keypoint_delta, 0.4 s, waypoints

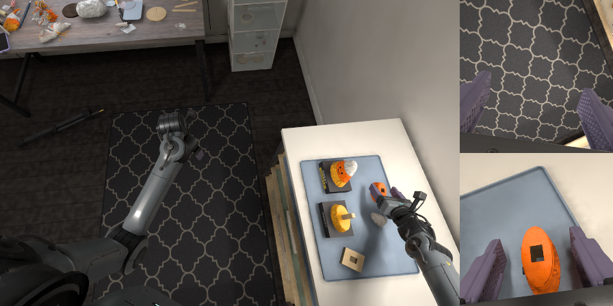R 597 847 176, 13 63 77, 99 0 -16, 70. L -155 781 321, 7 100 5, 82 -3 -57, 94. Base. Camera 900, 0 93 36, 100 0 0

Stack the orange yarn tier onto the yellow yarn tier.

R502525512501501500501501499 L500500500 B500500500
